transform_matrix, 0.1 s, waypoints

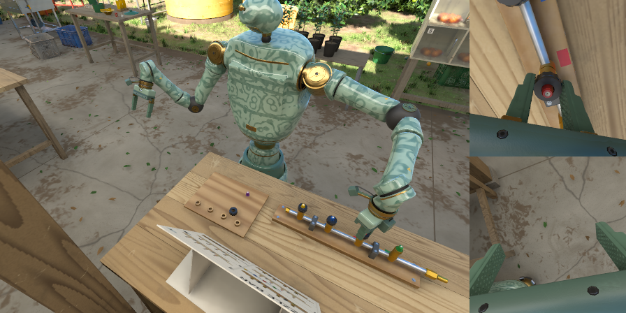R 409 -501 143, 48 0 -88, 0 -100 0, 110. L 400 601 101, 0 0 -100, -91 42 0, 30. Base. Camera 967 521 791, -59 -45 -67, -60 80 0
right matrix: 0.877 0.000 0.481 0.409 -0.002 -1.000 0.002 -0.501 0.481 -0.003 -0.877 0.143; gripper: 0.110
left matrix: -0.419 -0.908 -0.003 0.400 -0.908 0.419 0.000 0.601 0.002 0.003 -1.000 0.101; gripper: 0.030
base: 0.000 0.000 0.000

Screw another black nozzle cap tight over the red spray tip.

right matrix: 0.878 -0.004 0.479 0.409 -0.006 -1.000 0.001 -0.501 0.479 -0.004 -0.878 0.142
left matrix: -0.906 -0.423 -0.003 0.400 -0.423 0.906 0.001 0.600 0.002 0.002 -1.000 0.102; gripper: 0.024
